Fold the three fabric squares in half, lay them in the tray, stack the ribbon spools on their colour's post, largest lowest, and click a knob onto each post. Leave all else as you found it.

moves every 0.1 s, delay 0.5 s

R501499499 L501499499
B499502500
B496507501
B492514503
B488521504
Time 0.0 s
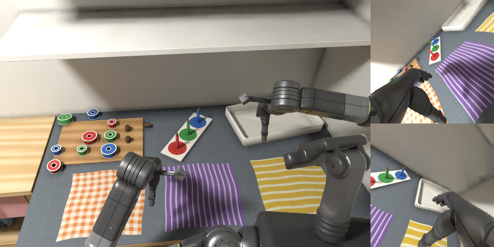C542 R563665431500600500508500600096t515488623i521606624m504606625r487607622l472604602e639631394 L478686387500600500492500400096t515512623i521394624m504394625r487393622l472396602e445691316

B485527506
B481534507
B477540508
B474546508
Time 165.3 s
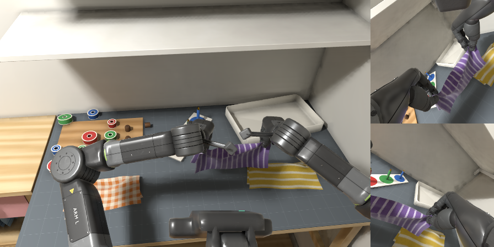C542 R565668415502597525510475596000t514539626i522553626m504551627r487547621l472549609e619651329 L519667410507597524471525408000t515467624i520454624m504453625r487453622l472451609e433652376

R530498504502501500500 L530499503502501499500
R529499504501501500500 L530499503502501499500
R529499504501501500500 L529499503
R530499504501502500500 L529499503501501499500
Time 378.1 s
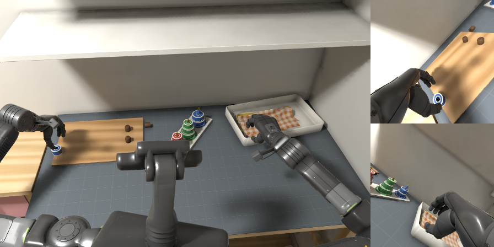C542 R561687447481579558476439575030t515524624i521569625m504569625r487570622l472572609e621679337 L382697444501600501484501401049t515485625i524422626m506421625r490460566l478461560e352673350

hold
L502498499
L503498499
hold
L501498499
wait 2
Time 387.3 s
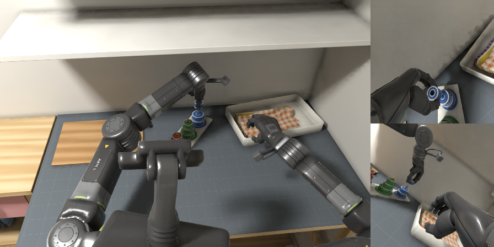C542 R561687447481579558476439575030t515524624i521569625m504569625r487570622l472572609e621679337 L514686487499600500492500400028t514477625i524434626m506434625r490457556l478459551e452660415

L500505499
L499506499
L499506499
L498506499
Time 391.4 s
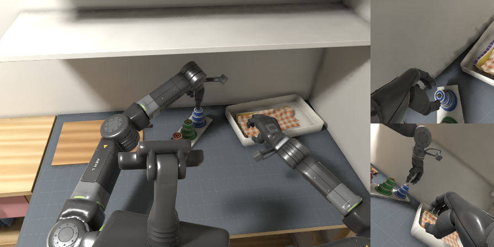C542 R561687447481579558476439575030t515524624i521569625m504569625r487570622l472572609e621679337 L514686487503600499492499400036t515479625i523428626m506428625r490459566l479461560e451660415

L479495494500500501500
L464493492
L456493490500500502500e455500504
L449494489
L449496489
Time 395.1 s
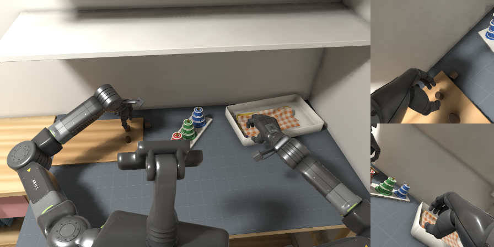C542 R561687447481579558476439575030t515524624i521569625m504569625r487570622l472572609e621679337 L443702475500600500492500400036t515479625i523428626m506428625r490459566l479461560e382676401

L500500499
hold
hold
Lt500494500i500506500m501505500
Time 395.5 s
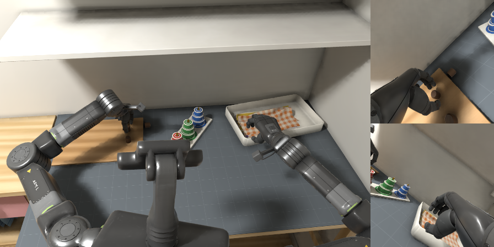C542 R561688447481579558476439575030t515524624i521569625m504569625r487570622l472572609e621679337 L443707475500600500492500400036t515479625i523428626m506428625r490459566l479461560e382678401

hold
Lt500494500i500506500m500505500
Lt500494500i500506500m500505500
Lt500494500i500506500m500505500
Lt500495500i500506500m500505500
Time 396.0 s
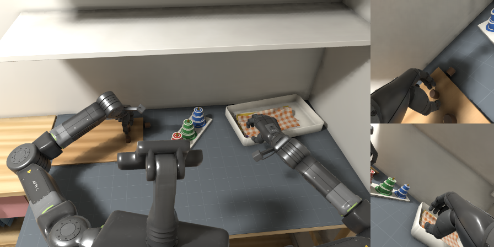C542 R561687447481579558476439575030t515524624i521569625m504569625r487570622l472572609e621679337 L443708475500600500492500400033t515477625i523429626m506429625r490459566l479461560e382678401

Lt500499500i500506500m500503500
Lt500492498i500503499m500503499r500500499
Lt502481493i499507496m499507496r500500497l500500498
Lt503471488i498511495m499512494
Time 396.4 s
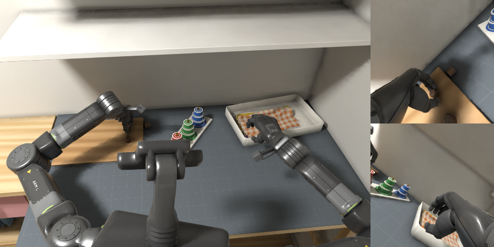C542 R561687447481579558476439575030t515524624i521569625m504569625r487570622l472572609e621679337 L443708475500600500492500400018t515470625i523438626m507436626r490459566l479461560e382678401

Lt503472488i497513495m499513494r500500497l501500497
Lt503474489i497514495m500514493r500500497
Lr500500497l501499498
Lr500500497l500500498
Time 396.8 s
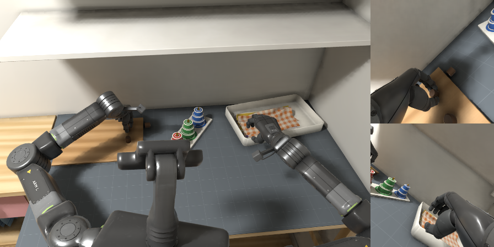C542 R561687447481579558476439575030t515524624i521569625m504569625r487570622l472572609e621679337 L443708475500600500492500400013t515468625i524440625m506438625r490459565l479461559e382678401

Lm499514494l500500498
Lr500499497l500500498
hold
L500497499r500499497l500499498
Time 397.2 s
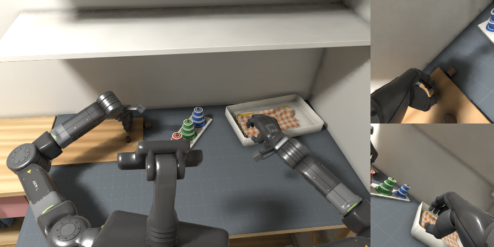C542 R561687447481579558476439575030t515524624i521569625m504569625r487570622l472572609e621679337 L443708475500600500492500400011t515465624i524440625m506438625r490460562l479460556e382678401

L500490499
L500481499
L502469499t502475490r500499499l500499499
L507462500
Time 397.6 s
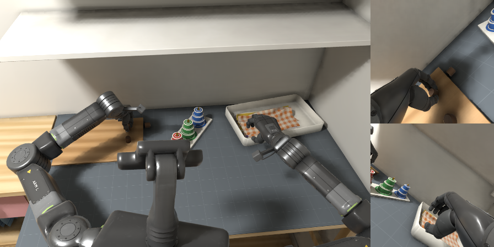C542 R561687447481579558476439575030t515524624i521569625m504569625r487570622l472572609e621679337 L443708475500600500492500400011t515465624i524440625m505438625r490459558l479460553e382678401

L518463502
L530470505e528483518
L539478506e534484520
L542483507
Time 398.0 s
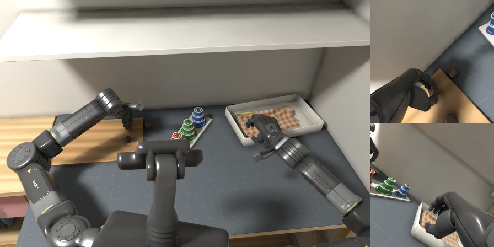C542 R561687447481579558476439575030t515524624i521569625m504569625r487570622l472572609e621679337 L443702475500600500492500400011t515465624i524440625m505438625r490458556l478459552e383676402

L543487506
L544489507
L544490507
L544491507
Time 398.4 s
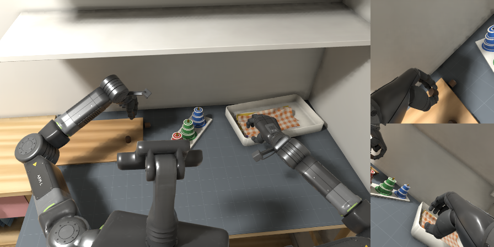C542 R561687447481579558476439575030t515524624i521569625m504569625r487570622l472572609e621679337 L453690477500600500492500400011t515465624i524440625m505438625r490458556l478458551e392670407

L544493507
L544494507e543490508
L544494507e544489506
L545494507e547490504
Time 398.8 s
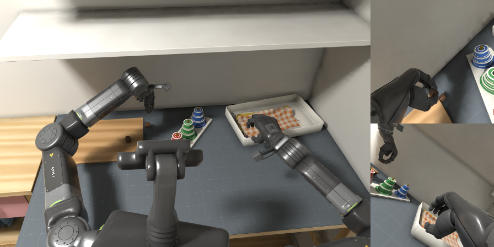C542 R561688447481579558476439575030t515524624i521569625m504569625r487570622l472572609e621679337 L470686479500600500492500400011t515465624i524440625m505438625r490458556l478458551e406666414

L544497506e547493502
L544498505
L544501504
L543504504
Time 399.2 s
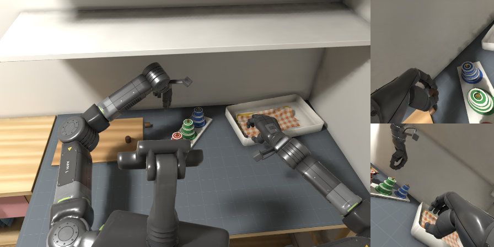C542 R561687447481579558476439575030t515524624i521569625m504569625r487570622l472572609e621679337 L487684482500600500492500400011t515465624i524440625m505438625r490458556l478458551e422662417

L534505503
L523505502
L510502500
hold
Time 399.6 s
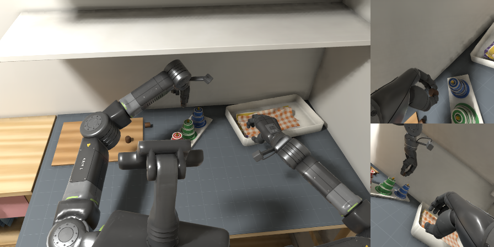C542 R561688447481579558476439575030t515524624i521569625m504569625r487570622l472572609e621679337 L504684485500600499492499400011t515465624i524440625m505438625r490458556l478458551e440660417

L499499499
hold
hold
hold
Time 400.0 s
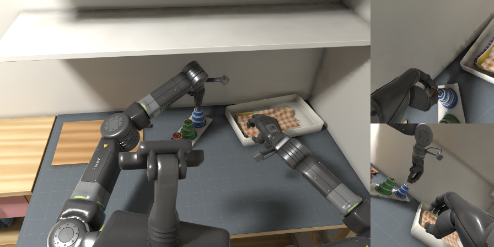C542 R561687447481579558476439575030t515524624i521569625m504569625r487570622l472572609e621679337 L515686486499600500492500400011t515465624i524440625m505438625r490458556l478458551e452660415

L498500499
hold
L498501499
L498501499
L498502499
L498502499
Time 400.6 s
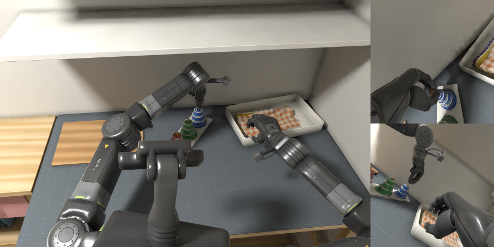C542 R561687447481579558476439575030t515524624i521569625m504569625r487570622l472572609e621679337 L515686486500600500492500400011t515465624i524440625m505438625r490458556l478458551e452660415

L499502499
L499502499
L499502499
L499502499t502475490i497515494m500514493r499499500
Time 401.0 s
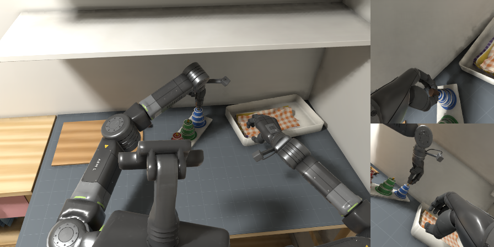C542 R561687447481579558476439575030t515524624i521569625m504569625r487570622l472572609e621679337 L515687486500600500492500400011t515465624i524440625m505438625r490458556l478458551e451661415

L498501499
L498501499
L498501499
L499502499
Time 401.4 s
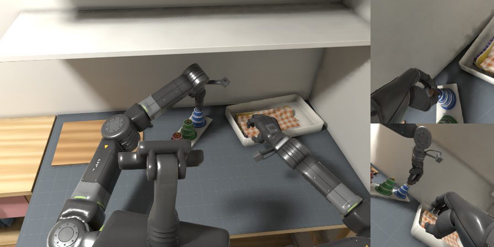C542 R561687447481579558476439575030t515524624i521569625m504569625r487570622l472572609e621679337 L515688486500600500492500400011t515465624i524440625m505438625r490458556l478458551e451661415

L499502499
L499502499
L499502499
hold
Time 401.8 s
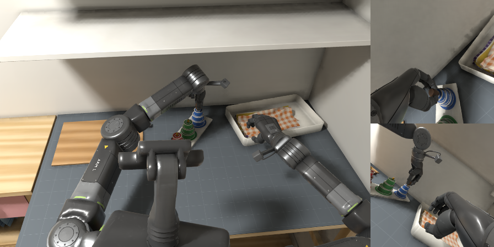C542 R561687447481579558476439575030t515524624i521569625m504569625r487570622l472572609e621679337 L515689486500600500492500400011t515466624i523441625m506438625r489457556l478458551e451662416

L498501499
hold
hold
L499501499
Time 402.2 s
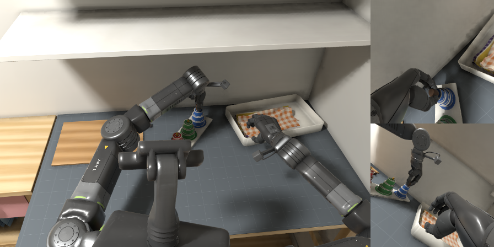C542 R561687447481579558476439575030t515524624i521569625m504569625r487570622l472572609e621679337 L515690486500600500492500400011t515466624i523441625m506438625r489457556l478458551e451663416

L499503499
L499505499
L499506499
L499507499
L499508499
hold
L498508499
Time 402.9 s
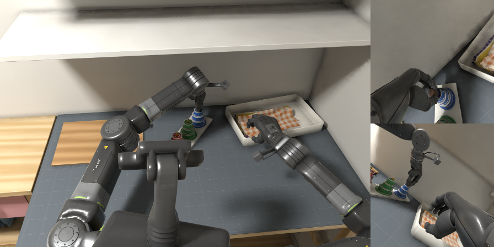C542 R561687446481579558476439575030t515524624i521569625m504569625r487570622l472572609e621679337 L515691486500600501492501400011t515466624i523441625m506438624r489457556l478458551e450663416

hold
L498508499
hold
hold
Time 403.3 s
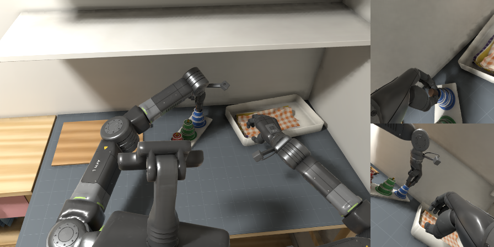C542 R561687446481579558476439575030t515524624i521569625m504569625r487570622l472572609e621679338 L515691486500600501492501400011t514466624i523441625m506438624r489457556l478458551e450663416

L498502499
L498505499
hold
Lt502473489m500512495
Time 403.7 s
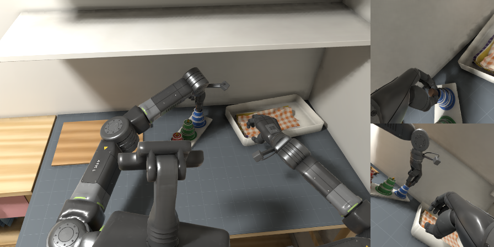C542 R561688446481579558476439575030t515524624i521569625m504569625r487570622l472572609e621680338 L515691486500600501492501400011t514466624i523441625m506439624r489457556l478458551e450664416

L498504499
hold
L498503499
L498502499
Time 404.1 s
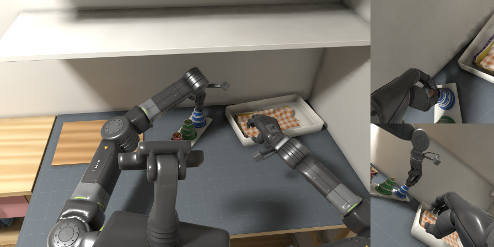C542 R561688447481579558476439575030t515524624i521569625m504569625r487570622l472572609e621679338 L515691486500600501492501400011t514466624i523441625m506439624r489457556l478458551e450664416

hold
L498501499
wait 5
L498501499
L498500499
L498499499
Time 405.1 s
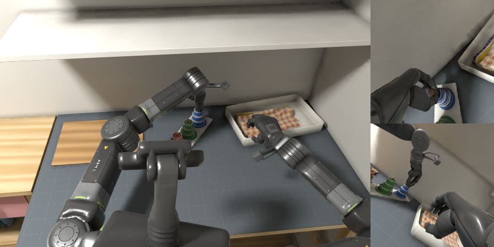C542 R561687447481579558476439575030t515524624i521569625m504569625r487570622l472572609e621679337 L515691486500600500492500400011t514466624i523441625m506438624r489457556l478458551e450663416

hold
L498498499
L498497499
hold
hold
hold
hold
hold
L499499499
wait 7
Lt502481493i498510496m500509497
Lt500494498i499503499m500503499
Lt500501500i500499500m500499500
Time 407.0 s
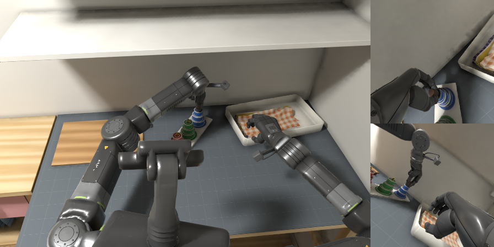C542 R561687447481579558476439575030t515524624i521569625m504569625r487570622l472572609e621679337 L515691486500600500492500400012t514467624i523441625m506439624r489457556l478458551e451663416

Lt500501500i500499500m500498500
Lt500501500i500498500m500498500
Lt500501500i500498500m500498500
Lt500507500i500493500m500494500r500501502l500501501
Lt500509499i500490500m500491500r500502503l500501504
Li500492500m500493500r501503504l500501503
Lt501503500m500498500r500501506l501501505
Lm500501501
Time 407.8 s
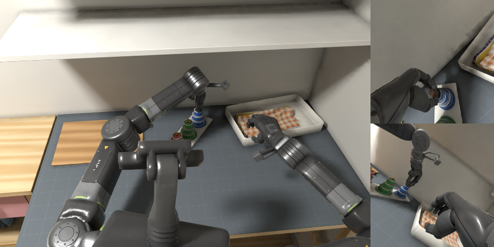C542 R561687447481579558476439575030t515524624i521569625m504569625r487570622l472572609e621679337 L515691486500600500492500400017t514470625i523439625m506436625r489457556l478458551e451663416

Lr500500504l500500503
L498498499l500500502
L498494499r500500502
L498488498
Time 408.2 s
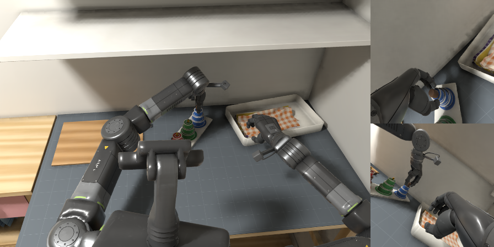C542 R561687447481579558476439575030t515524624i521569625m504569625r487570622l472572609e621679337 L515691486500600500492500400034t514478624i523429625m506428625r490460560l478460554e451663416

L499482498
L499479498l501501501
L498482499
L498487499
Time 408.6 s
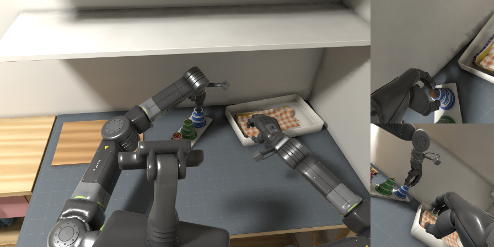C542 R561687447481579558476439575030t515524624i521569625m504569625r487570622l472572609e621679337 L515691486500600500492500400034t515478624i523429625m506429626r490460565l478460559e451663416

hold
L499496499
hold
hold
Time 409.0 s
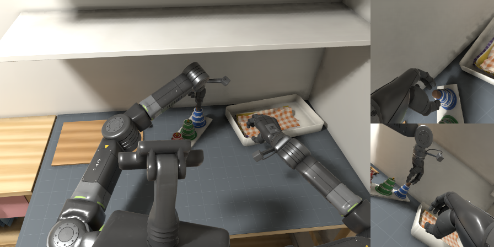C542 R561687447481579558476439575030t515524624i521569625m504569625r487570622l472572609e621679337 L515685486500600500492500400034t515478624i523429625m506429626r490460566l479461560e452659415

hold
hold
hold
L498499499
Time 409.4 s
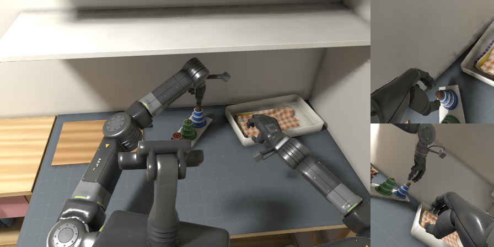C542 R561687447481579558476439575030t515524624i521569625m504569625r487570622l472572609e621679337 L515682486500600500492500400034t515478624i523429625m506429626r490460566l479461560e453658414

L497499499
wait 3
L491499496
L482498493500500499500
L468497489
L460496486
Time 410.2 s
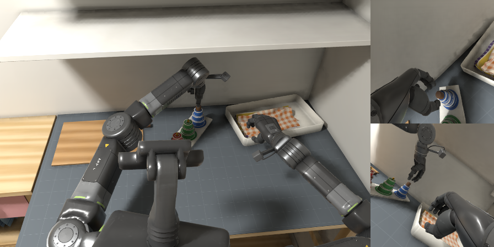C542 R561687447481579558476439575030t515524624i521569625m504569625r487570622l472572609e621679337 L514682486500600500492500400034t515478624i523429625m506429626r490460566l479461560e453658414

L455497483e450506505
L455498482e450505501
L455500482
L456501481
L457503480
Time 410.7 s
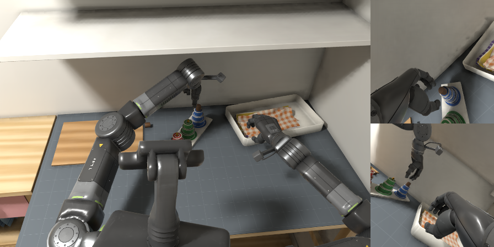C542 R561687447481579558476439575030t515524624i521569625m504569625r487570622l472572609e621679337 L507682484500600500492500400034t515478624i523429625m506429626r490460566l479461560e440661417

L458505479
L458507479
L458508479
L458510479
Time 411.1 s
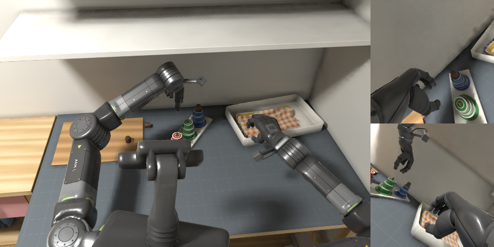C542 R561687447481579558476439575030t515524624i521569625m504569625r487570622l472572609e621679337 L490682477501600501492501400034t515478624i523429625m506429626r490460566l479461560e420663417

L459511480e459510482
L459513481e460509480
L460515483e462510478
L462521484e465513477
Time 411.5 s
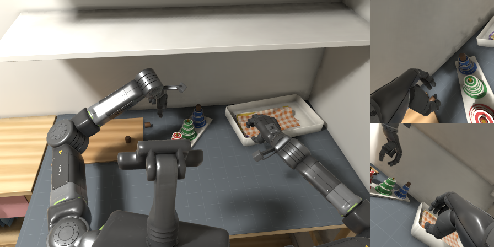C542 R561687447481579558476439575030t515524624i521569625m504569625r487570622l472572609e621679337 L474684470501600501492501400034t515478624i523429625m506429626r490460566l479461560e404668413

L466525487
L474523491
L483517494
L492508497
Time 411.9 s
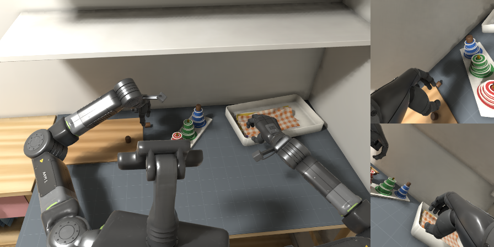C542 R561687447481579558476439575030t515524624i521569625m504569625r487570622l472572609e621680337 L459689463501600501492501400034t515478624i523429625m506429626r490460566l479461560e388672406

hold
hold
hold
hold
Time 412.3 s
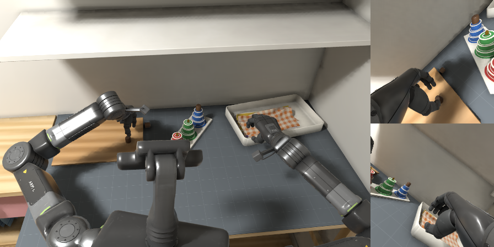C542 R561687447481579558476439575030t515524624i521569625m504569625r487570622l472572609e621679337 L447698459501600500492500400034t515478624i523429625m506429626r490460566l479461560e378676398

hold
hold
L501498499
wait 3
L499502499
L499505499
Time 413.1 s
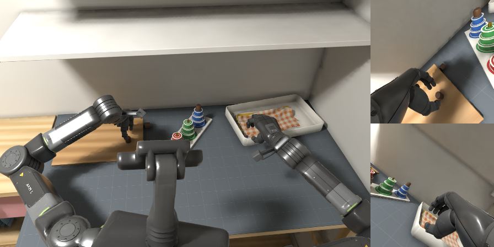C542 R561687447481579558476439575030t515524624i521569625m504569625r487570622l472572609e621679337 L446699458501600500492500400034t515478624i523429625m506429626r490460566l479461560e378677398

L499510499
L499513499
L499515499
L498514499
L499511499
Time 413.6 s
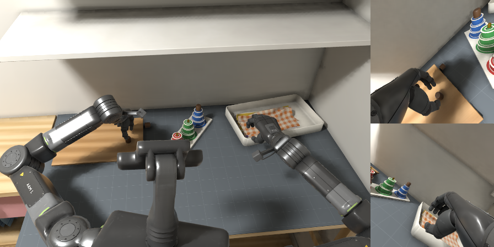C542 R561687447481579558476439575030t515524624i521569625m504569625r487570622l472572609e621679337 L446700458501600500492500400034t515478624i523429625m506429626r490460566l479461560e378677398

L499508499500500501500
hold
hold
hold
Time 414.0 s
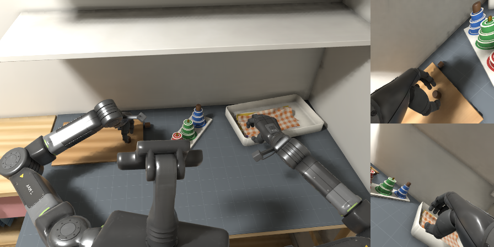C542 R561687447481579558476439575030t515524624i521569625m504569625r487570622l472572609e621679337 L446705458501600500492500400034t515478624i523429625m506429626r490460566l479461560e377679397

Lt500497500i500502501m500503500
Lt500495500i500504501m500506500
Lt500495500i500505500
Lt500496500i500507500m500506500
